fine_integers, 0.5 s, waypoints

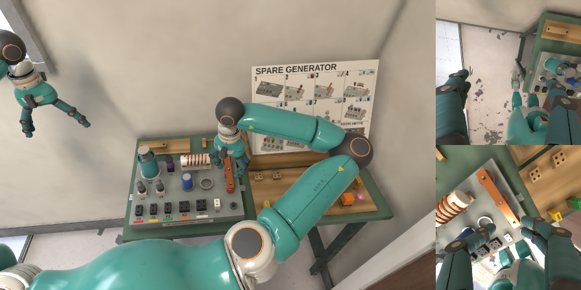R 384 -250 961, 0 -1 -100, -58 -82 1, 42, tips 0 -30 145, 12 29 146, -12 29 147. L 507 215 1110, 0 0 -100, 0 -100 0, 126, tips 0 75 145, 12 -74 147, -12 -74 147. Base. Camera -87 -134 1621, 65 -11 -75, -18 -98 -1
38413,-25023,96059,29828,-9438,121,4225,0,-3015,14540,1152,2920,14639,-1152,2919,14674,50730,21548,111013,31398,3,13,12610,0,7514,14544,1151,-7403,14656,-1151,-7403,14656,0,0,0

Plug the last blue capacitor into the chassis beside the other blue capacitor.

35147,-44474,94463,29860,-9402,-35,4195,0,-2973,14492,1151,2974,14671,-1152,2966,14686,50722,21557,110974,31410,4,1,12610,0,7514,14544,1151,-7403,14656,-1152,-7403,14656,-1,6,0
